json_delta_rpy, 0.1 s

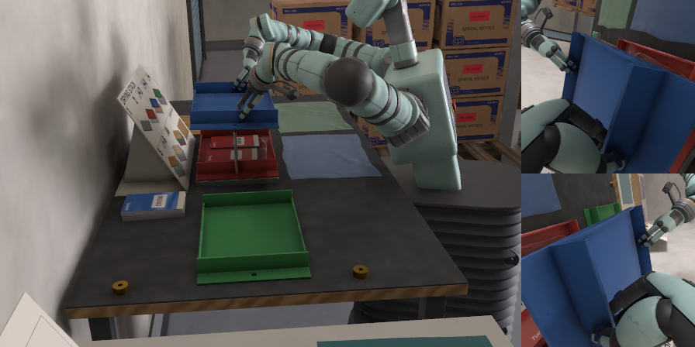R 583 -63 1024, 50 19 -84, -35 94 1, 0, tips 12 33 104, 17 45 105, 1 45 106. L 482 214 1023, 49 19 -85, -34 94 1, 0, tips 13 -32 104, 18 -45 106, 2 -45 105. Base. Camera 39 1508 1444, 27 -88 -39, -96 -28 -3

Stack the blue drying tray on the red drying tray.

{"right": {"position": {"x": 4.9, "y": -12.2, "z": -1.5}}, "left": {"position": {"x": 4.5, "y": -12.0, "z": -0.9}, "index": {"index_x": 0.0, "index_y": 0.6, "index_z": -1.3}}}
